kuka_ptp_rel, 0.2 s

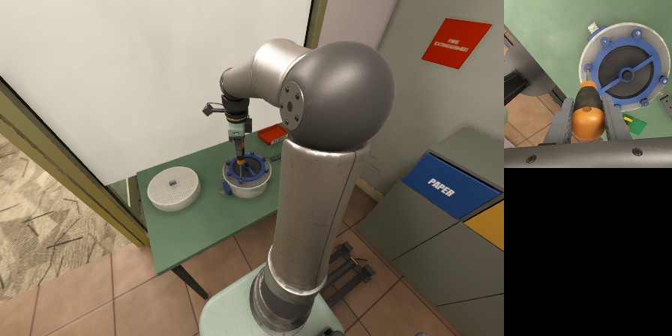R joints 48 8 38 108 -5 66 -67, 449 -99 297, 0 0 -100, 86 -52 0, 31. Torso joints 512. Base. Camera 1 110 723, 59 -34 -73, -50 -86 0

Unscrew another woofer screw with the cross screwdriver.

PTP_REL {A1 1.36, A2 0.38, A3 1.69, A4 -0.22, A5 -0.59, A6 0.19, A7 -25.00}
GRIP(21.2)
